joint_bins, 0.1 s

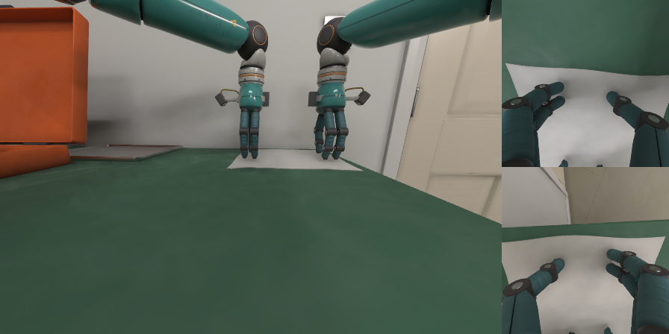R joints 115 36 -75 58 93 -94 -142, 627 -77 922, 0 -1 -100, -99 -14 0, 59, tips 0 -39 146, 12 38 146, -12 38 147. L joints 122 45 -92 70 -73 84 57, 600 103 922, -1 1 -100, 99 14 -1, 60, tips 0 39 146, 12 -38 146, -12 -37 147. Torso joints 404. Base. Head 12 14. Camera 190 19 982, 95 19 -25, 20 -98 0

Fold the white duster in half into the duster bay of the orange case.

128 128 128 128 128 128 128 121 128 128 128 128 128 128 128 128 128 128 128 128 129 128 128 128 122 128 128 128 128 128 128 128 128 128 128 128 128 128 128 128
